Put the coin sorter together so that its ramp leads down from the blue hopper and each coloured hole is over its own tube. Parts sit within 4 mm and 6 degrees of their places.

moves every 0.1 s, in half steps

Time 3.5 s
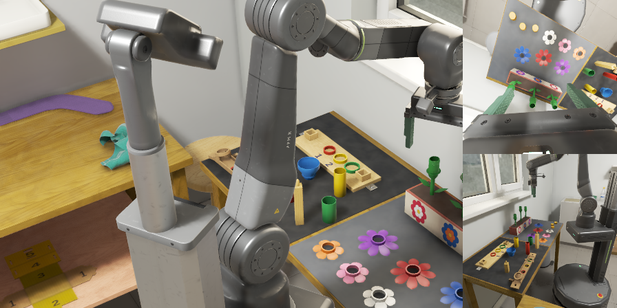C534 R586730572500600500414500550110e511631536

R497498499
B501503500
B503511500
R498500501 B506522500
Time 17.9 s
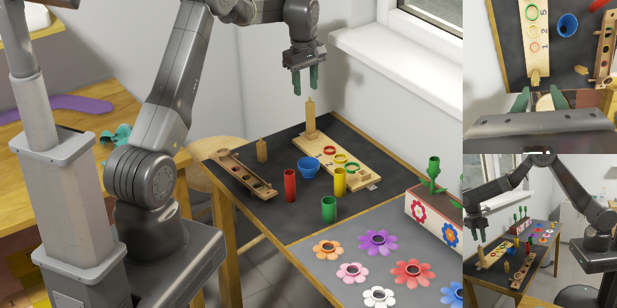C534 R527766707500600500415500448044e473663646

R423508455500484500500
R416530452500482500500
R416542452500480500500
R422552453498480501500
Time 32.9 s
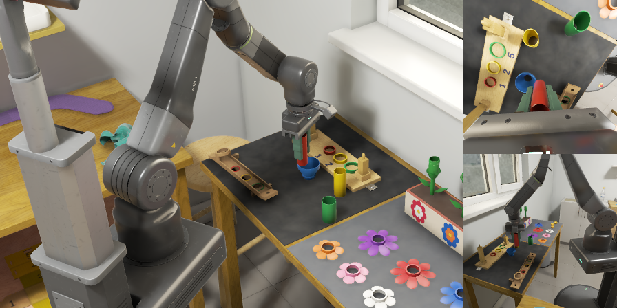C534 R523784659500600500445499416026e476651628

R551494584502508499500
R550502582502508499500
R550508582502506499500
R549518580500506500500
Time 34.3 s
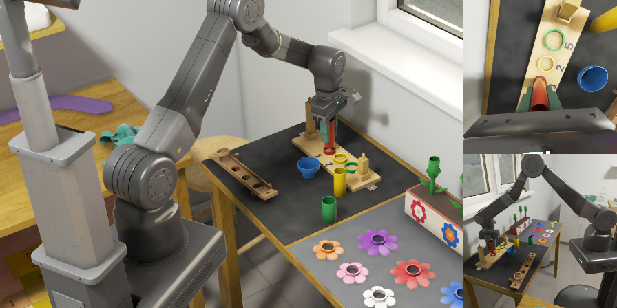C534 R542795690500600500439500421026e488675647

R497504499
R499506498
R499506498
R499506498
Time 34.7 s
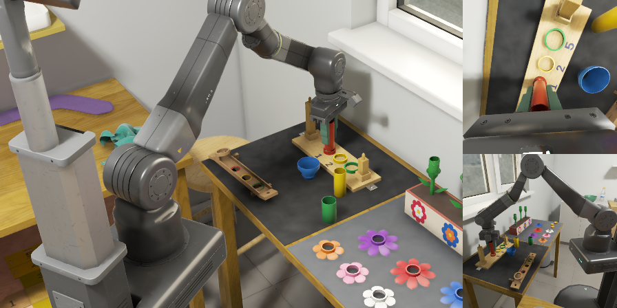C534 R542796690500600500439500421026e488676648

R499506498
R499506498
R500508500
R498508501
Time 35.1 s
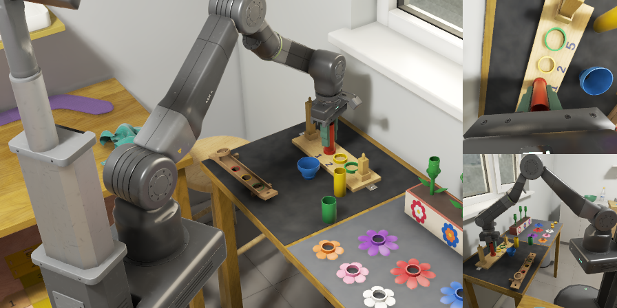C534 R543798690500600500439500421026e489677648

R497506499
R497504499
hold
hold
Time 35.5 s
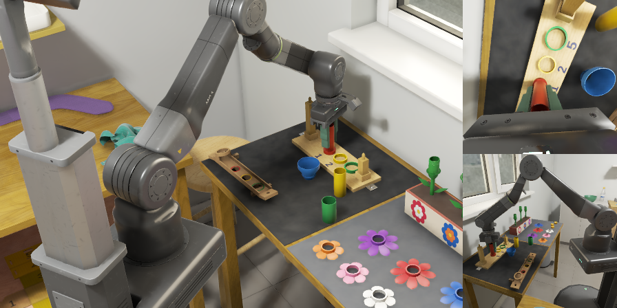C534 R542799690500600500439500421026e489677648

R499500498500502500519
R499498498
hold
hold
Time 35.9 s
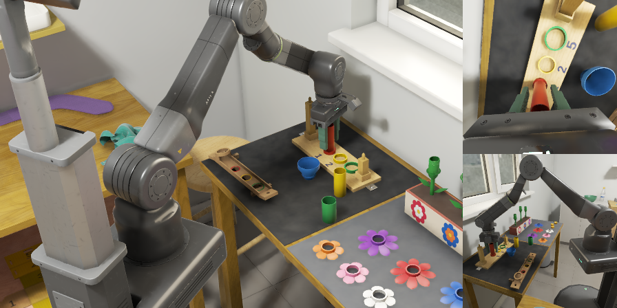C534 R542799690500600500438500422045e489677648

hold
R499488498
R497478499
R497460499
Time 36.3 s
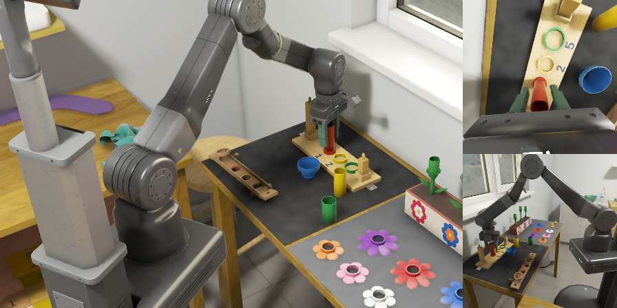C534 R542796690500600500438500422045e488676648

R499442498
R499430498
R499428494500500500510
R499440475500502500500
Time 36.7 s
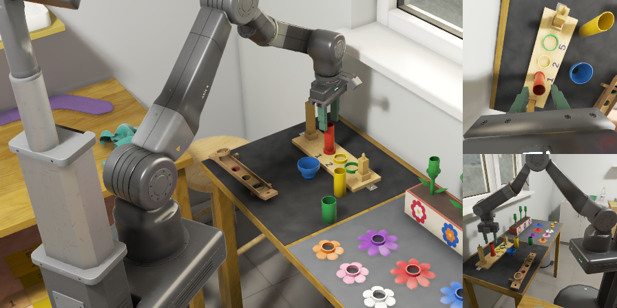C534 R542782689500600500438500422048e485668643

R500456449
R502474425500506500500
R502488408500508500500
R504502400500508500500
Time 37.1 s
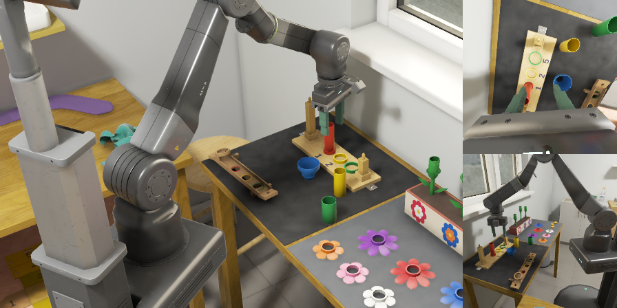C534 R543777672500600500434500425055e484660634

R504510400500508500500
R502518404500510500500
R502522408500508500500
R501528423499506498500
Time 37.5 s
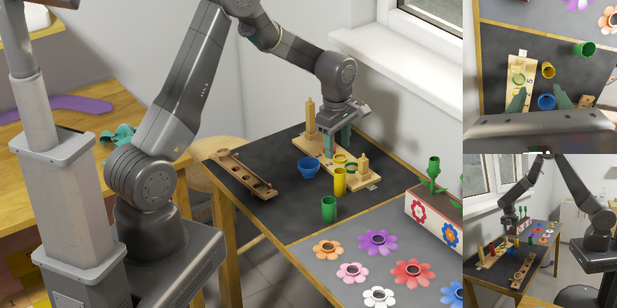C534 R544782652500600501430500429055e487655625

R501528442499504498500
R500524465
R499518482
R498510492
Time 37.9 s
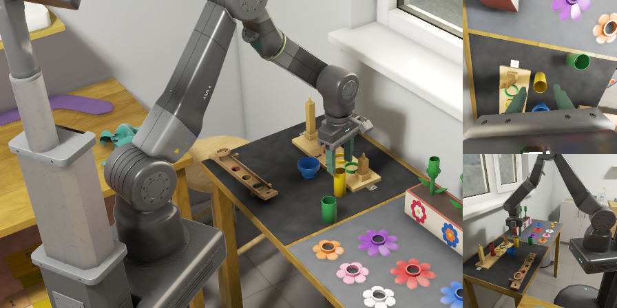C534 R545787645500600500429501430055e490656622

hold
hold
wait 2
R498506501
R498516501500502500500
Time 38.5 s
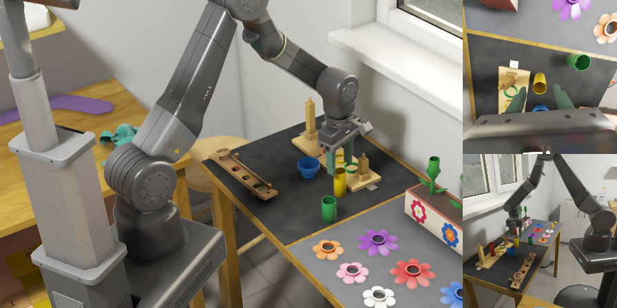C534 R545788645500600500429500430055e490657623

R498534501
R497548499
R497556499
R497554499
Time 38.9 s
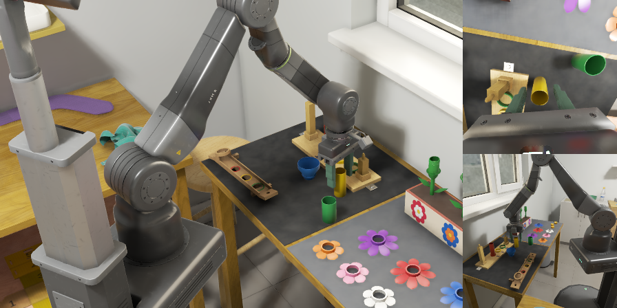C534 R545799645500600500428500430055e495663626

R497540499
R499524498
hold
R497502499
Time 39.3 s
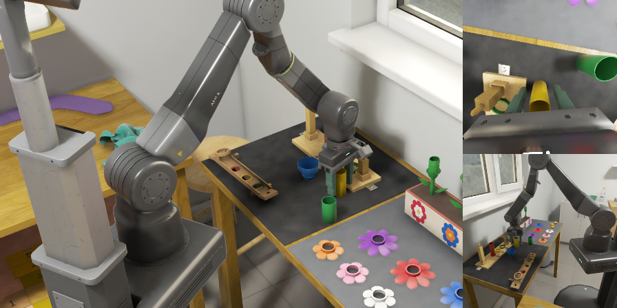C534 R545804645500600500428500430055e498667629

R498498501500500500469
hold
hold
hold
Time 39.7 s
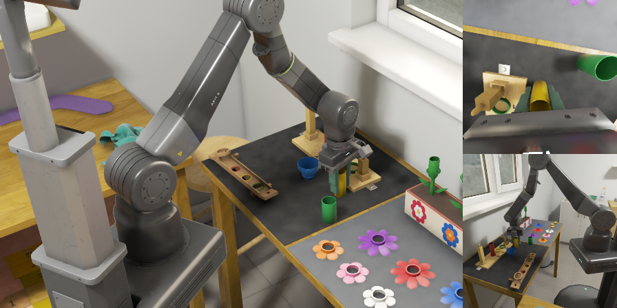C534 R545804645500600500428500430030e498667629

hold
hold
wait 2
R497490499500500500490
R497480499
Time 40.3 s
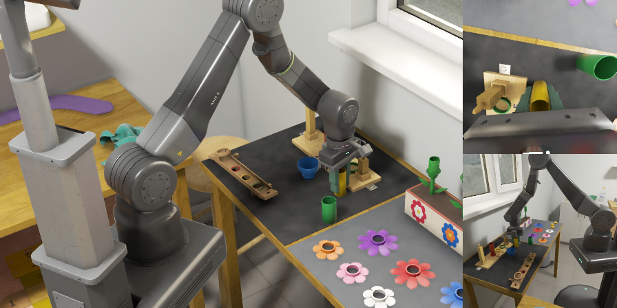C534 R545803645500600500428500430030e497666628

R498468501
R499460510
R502460531500504500500
R504466555500506500500
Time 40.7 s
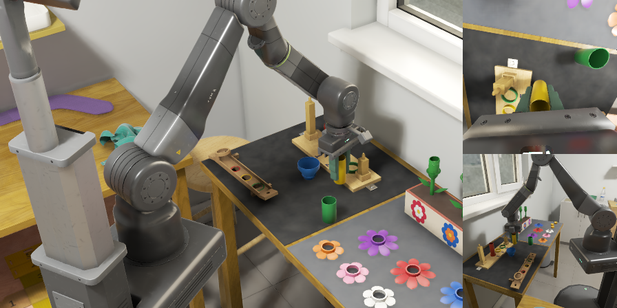C534 R545796648500600500427500431030e494663627

R508472577500508500500
R509480587500510500500
R508490590500510500500
R509500587500510500500
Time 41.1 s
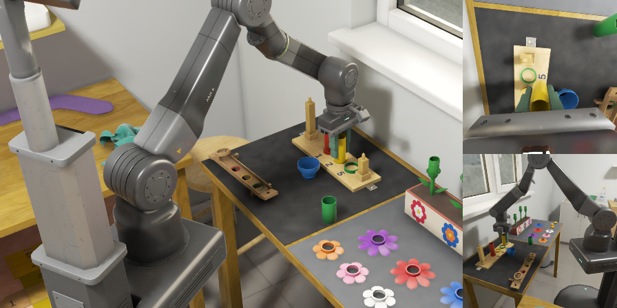C534 R547792666500600500423500436030e491666635

R508510574502508499500
R504518555502506499500
R501520530
R500516512
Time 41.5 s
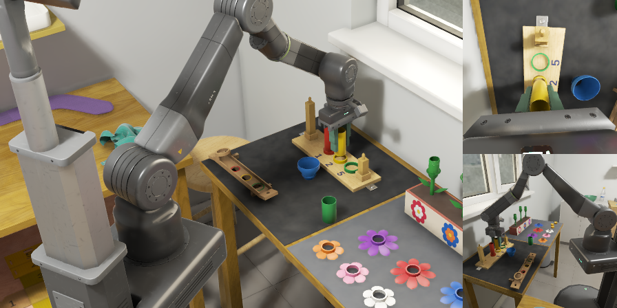C534 R549795679500600500420500440030e492673642

R498508501
hold
hold
hold
R499500498
